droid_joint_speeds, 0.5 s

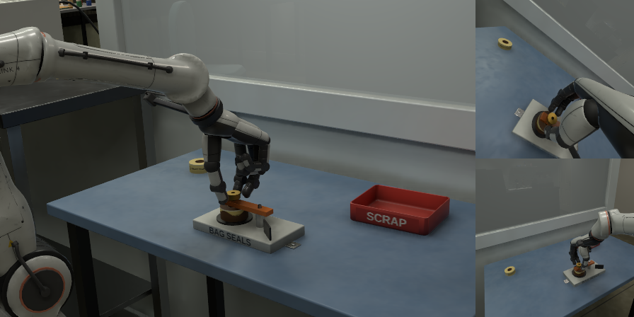R joints 6 -19 125 -3 44 -24, 518 -7 84, -1 0 -100, 100 4 0, 34, tips 21 39 177, 34 94 178, 9 94 178, -14 58 93, -30 56 85. Torso joints 285. Base. Camera -379 -959 569, 66 69 -30, 71 -70 -5

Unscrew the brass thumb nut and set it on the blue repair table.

[-0.36, 0.01, -0.01, -1.16, 0.25, 1.77, 0.75, 0.000, 0.000, 0.000, 0.000, 0.000, 0.000, 0.000, 0.000, 0.000, 0.000, 0.000, 0.000, 0.000, 0.000, 0.000, 0.000, 0.000, 0.000, 0.000]
